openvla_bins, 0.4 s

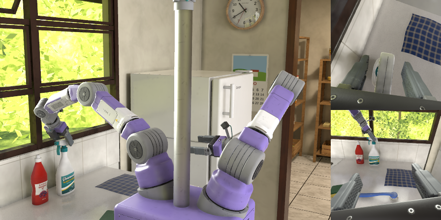R 129 144 1567, -88 -2 48, 45 -36 82, 94. L -479 152 1784, 22 71 67, 92 7 -38, 62. Camera 699, 0 -99 -17

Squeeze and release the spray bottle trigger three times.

128 128 128 128 128 128 255 129 130 131 128 128 128 61
